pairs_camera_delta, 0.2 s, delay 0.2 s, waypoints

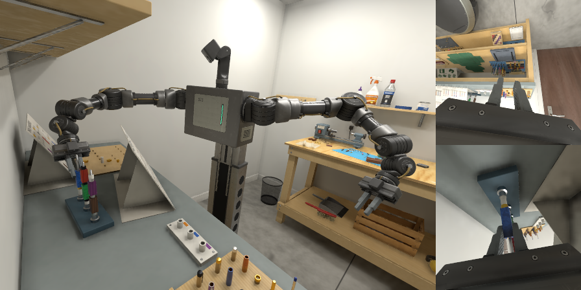R -517 105 726, 46 85 -27, 68 -14 72, 18. L 520 231 703, -67 73 -8, 36 23 -91, 22. Base. Camera 1341, 9 -96 -28

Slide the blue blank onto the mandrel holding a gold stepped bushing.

R: position x=+0 y=+0 z=+0 rotation rx=+0.0 ry=+0.1 rz=+0.1 grip=+10 | L: position x=+0 y=+0 z=+0 | base forward=+0 left=+0 turn_left=+0.1
